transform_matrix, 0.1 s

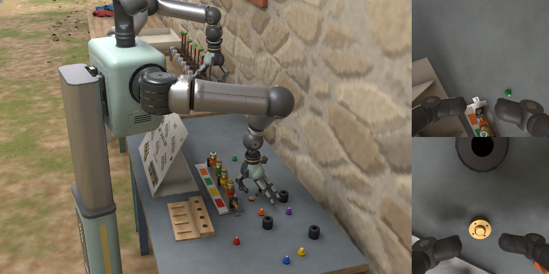R 456 -169 28, 1 -3 -100, 46 -89 3, 32, tips 0 -26 129, 23 102 129, 0 24 130, -23 102 129. L 557 340 309, 1 -1 -100, 81 -58 1, 24, tips 0 22 129, 23 -102 129, 0 -20 130, -23 -102 129. Base. Camera -346 -1374 1006, 40 80 -45, 89 -45 0
right matrix: 0.886 0.464 0.009 0.456 0.464 -0.885 -0.031 -0.169 -0.007 0.031 -0.999 0.028; gripper: 0.032; thumb: 0.000 -0.026 0.129; index: 0.023 0.102 0.129; middle: 0.000 0.024 0.130; ring: -0.023 0.102 0.129
left matrix: 0.582 0.813 0.007 0.557 0.813 -0.582 -0.006 0.340 -0.001 0.009 -1.000 0.309; gripper: 0.024; thumb: 0.000 0.022 0.129; index: 0.023 -0.102 0.129; middle: 0.000 -0.020 0.130; ring: -0.023 -0.102 0.129
base: 0.000 0.000 0.000

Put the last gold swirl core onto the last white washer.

right matrix: 0.886 0.463 0.009 0.457 0.463 -0.886 -0.031 -0.169 -0.006 0.031 -0.999 0.023; thumb: 0.000 -0.025 0.128; ring: -0.023 0.102 0.130
left matrix: 0.582 0.813 0.006 0.557 0.813 -0.582 -0.006 0.340 -0.001 0.009 -1.000 0.309; thumb: 0.000 0.022 0.128
